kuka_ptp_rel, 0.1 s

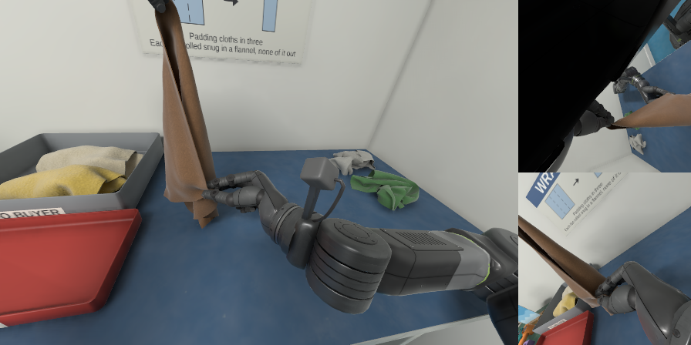R joints 103 43 -71 136 -158 63 -28, 541 11 922, 33 92 -21, 94 -33 0, 0, tips 14 39 125, 24 47 125, 7 49 126, -10 43 56, -22 42 51. L joints 147 6 -50 19 127 -116 -109, 569 49 1177, 37 -62 -69, 86 51 0, 0, tips 15 -48 124, 25 -48 125, 6 -51 127, -10 -43 56, -22 -42 51. Torso joints 66. Base. Head -10 12. Camera 286 -17 1130, 81 -17 -55, -16 -98 7

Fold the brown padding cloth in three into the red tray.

; hold
